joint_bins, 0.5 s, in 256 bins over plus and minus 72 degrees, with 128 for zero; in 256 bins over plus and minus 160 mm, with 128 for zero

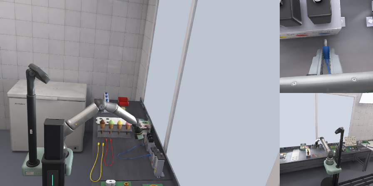R joints 72 48 -8 77 1 34 13, 188 -687 56, 0 -37 -93, -100 0 0, 12. Torso joints 478. Base. Camera -1538 -220 1188, 92 -20 -35, -16 -98 13

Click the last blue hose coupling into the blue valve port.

128 130 128 124 128 128 128 1 128 128 128 128
